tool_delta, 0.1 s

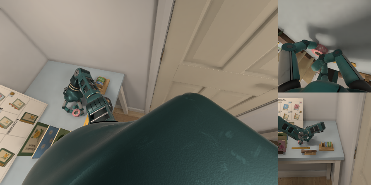R -376 723 245, -1 84 -54, 94 19 27, 41, tips 0 -33 143, -19 -11 99, -28 16 152. Base. Camera 728, 0 89 46, 100 0 0

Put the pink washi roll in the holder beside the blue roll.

R497499495500500500485t500507497i500500500m514492495
